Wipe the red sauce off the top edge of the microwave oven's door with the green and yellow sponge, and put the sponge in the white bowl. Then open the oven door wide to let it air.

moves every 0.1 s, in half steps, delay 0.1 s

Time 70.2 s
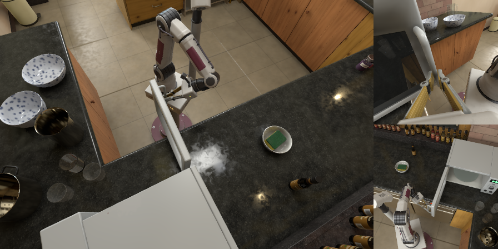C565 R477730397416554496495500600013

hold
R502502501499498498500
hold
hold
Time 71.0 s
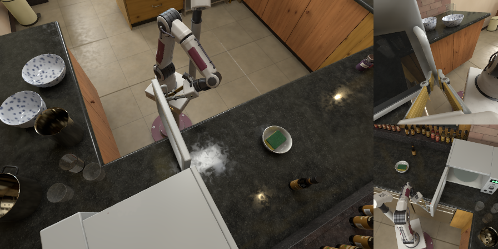C565 R478730398416554497496500600012

R500502500
hold
hold
R502500499
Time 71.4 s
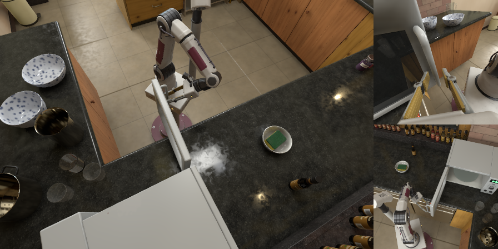C565 R478730398416555496495500600040

R510498499
R521494501500500500530
R544488502
R566482505
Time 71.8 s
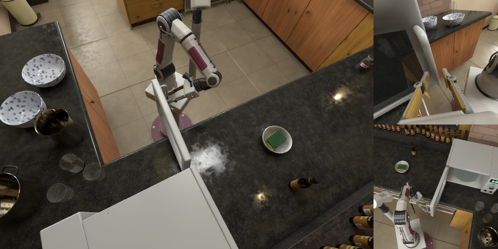C565 R479730398417555496495500600040

R584478504
R589478507
R578482506
R561486504
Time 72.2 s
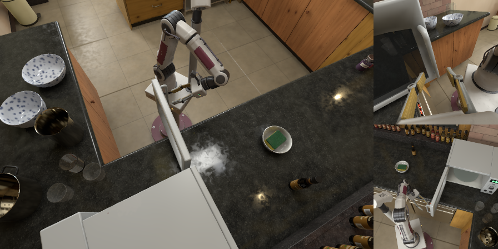C565 R491727398417555496495500600070

R538490502
hold
hold
hold
